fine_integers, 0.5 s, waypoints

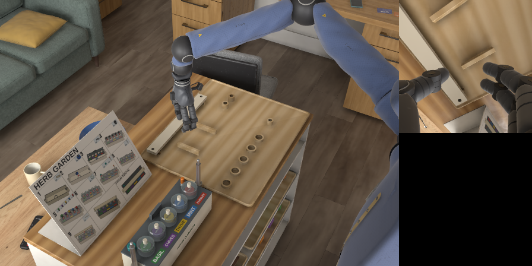R 906 -265 138, -2 2 -100, -83 55 3, 53, tips 0 -39 177, 15 37 178, -15 37 178. Base. Camera 131 930 1407, 37 -63 -68, -86 -51 0
90649,-26502,13804,14820,-27625,-455,5336,0,-3862,17677,1517,3736,17805,-1517,3712,17810,0,0,0

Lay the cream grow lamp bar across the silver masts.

98794,-35045,7013,22350,-22038,-82,5330,0,-3872,17673,1517,3671,17793,-1517,3689,17803,2,5,-1
